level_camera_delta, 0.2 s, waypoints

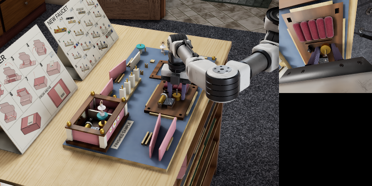R 117 1017 1436, 0 100 0, 96 0 -28, 39. Base. Camera 1060, -1 57 82, 100 2 0

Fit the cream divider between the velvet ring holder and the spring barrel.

R500492500
